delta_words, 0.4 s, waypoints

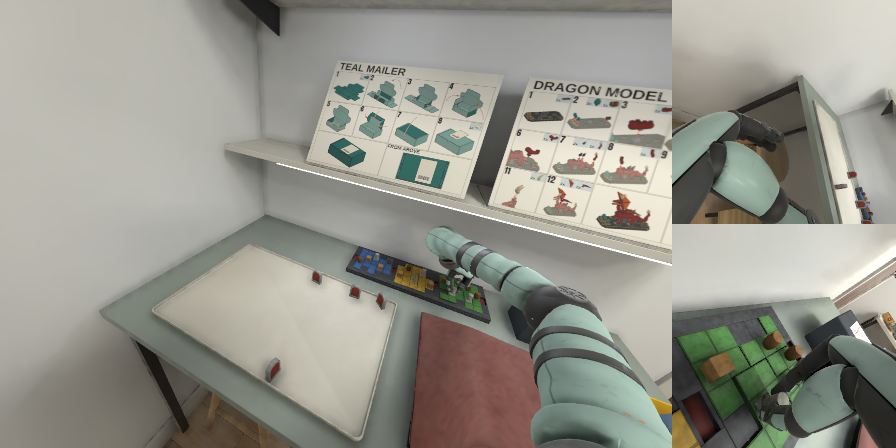R 439 483 520, 2 100 -5, 100 -2 -9, 3, tips 13 27 104, 13 49 106, 5 37 56. L -278 409 -209, 60 -15 78, 65 -47 -59, 81, tips 13 10 103, 18 -89 104, 3 -90 105. Base. Head -33 18. Camera 524, 6 49 87, 99 -12 0

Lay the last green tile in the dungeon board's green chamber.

R right 1 down 2 tipleft 1 close 3t501506498i501494498m500500501 L right 0 tipaway 0 B500500500
